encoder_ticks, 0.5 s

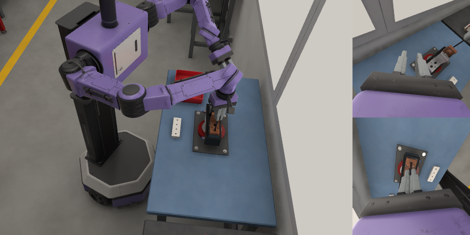R joints 102 13 87 64 -41 -117 -47, 584 -42 1070, 0 0 -100, -68 -73 0, 4. L joints 106 77 76 132 41 54 36, 537 205 1079, 76 -29 -58, -36 -93 0, 26. Torso joints 773. Base. Camera 761 -841 1980, -26 59 -76, 87 48 7
3204,2198,3043,2779,1584,718,1516,4,3254,2925,2909,3553,2510,2659,2457,26,773,0,0,2048

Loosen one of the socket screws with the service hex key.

3308,2173,2864,2766,1684,843,2281,0,3253,2925,2909,3553,2508,2658,2458,26,774,0,0,2048
